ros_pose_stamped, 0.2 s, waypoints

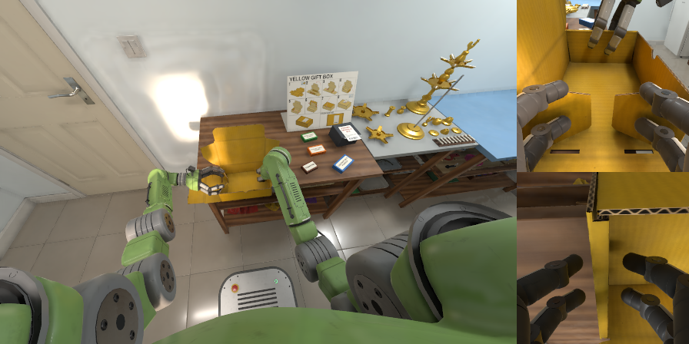R 545 -121 832, 38 0 -92, 0 100 0, 34, tips 18 -25 146, 18 26 146, -18 25 147, -18 -25 146. L 546 100 839, -3 -97 -22, -100 3 0, 62, tips 19 40 146, 18 -39 146, -18 -38 146, -18 39 146. Base. Head -8 55. Camera 104 -9 1512, 57 -8 -82, -14 -99 0
right_pose: {position: {x: 0.5454, y: -0.1212, z: 0.8324}, orientation: {x: 0.002, y: 0.981, z: 0.001, w: 0.195}}
right_gripper: {position: 0.0345}
right_thumb: {thumb_x: 0.0182, thumb_y: -0.0248, thumb_z: 0.1464}
right_index: {index_x: 0.0184, index_y: 0.0257, index_z: 0.1461}
right_middle: {middle_x: -0.0184, middle_y: 0.0251, middle_z: 0.1466}
right_ring: {ring_x: -0.0184, ring_y: -0.0252, ring_z: 0.1464}
left_pose: {position: {x: 0.5463, y: 0.1004, z: 0.8394}, orientation: {x: 0.545, y: -0.562, z: 0.434, w: 0.446}}
left_gripper: {position: 0.0622}
left_thumb: {thumb_x: 0.0186, thumb_y: 0.0396, thumb_z: 0.1465}
left_index: {index_x: 0.0184, index_y: -0.0386, index_z: 0.1464}
left_middle: {middle_x: -0.0184, middle_y: -0.0384, middle_z: 0.1461}
left_ring: {ring_x: -0.0184, ring_y: 0.0393, ring_z: 0.1462}
base: {forward: 0.0000, left: 0.0000, turn_left: 0.000}
head: {pan: -0.141, tilt: 0.959}

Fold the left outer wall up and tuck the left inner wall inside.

right_pose: {position: {x: 0.5448, y: -0.1216, z: 0.8304}, orientation: {x: -0.001, y: 0.985, z: 0.001, w: 0.174}}
right_thumb: {thumb_x: 0.0182, thumb_y: -0.0254, thumb_z: 0.1461}
right_index: {index_x: 0.0184, index_y: 0.0255, index_z: 0.1462}
right_middle: {middle_x: -0.0184, middle_y: 0.0259, middle_z: 0.1471}
right_ring: {ring_x: -0.0184, ring_y: -0.0244, ring_z: 0.1464}
left_pose: {position: {x: 0.5465, y: 0.1001, z: 0.8377}, orientation: {x: 0.546, y: -0.561, z: 0.433, w: 0.446}}
left_gripper: {position: 0.0633}
left_thumb: {thumb_x: 0.0181, thumb_y: 0.0395, thumb_z: 0.1466}
left_index: {index_x: 0.0184, index_y: -0.0386, index_z: 0.1465}
left_middle: {middle_x: -0.0184, middle_y: -0.0393, middle_z: 0.1465}
left_ring: {ring_x: -0.0184, ring_y: 0.0395, ring_z: 0.1465}
